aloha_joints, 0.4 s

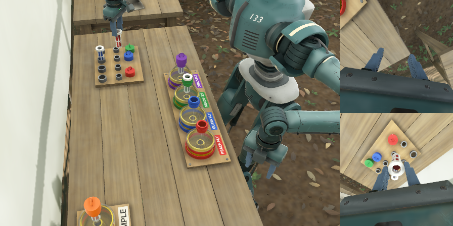R joints 117 59 -118 90 -77 86 -105, 487 -369 245, 1 -1 -100, 73 68 0, 37. L joints 103 100 -105 124 -93 90 -126, 301 432 177, 0 0 -100, -49 87 0, 59. Torso joints 445. Base. Camera 804 901 1053, -28 -64 -71, -92 40 0
[1.802, 1.741, -1.827, 2.162, -1.620, 1.564, -2.203, 0.54, 2.044, 1.032, -2.059, 1.575, -1.353, 1.494, -1.841, 0.34, 0.445, 0.000, 0.000, 0.000]

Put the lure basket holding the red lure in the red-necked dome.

[1.801, 1.741, -1.828, 2.162, -1.621, 1.562, -2.203, 0.54, 2.054, 0.905, -2.009, 1.768, -1.305, 1.469, -1.533, 0.31, 0.445, 0.000, 0.000, 0.000]
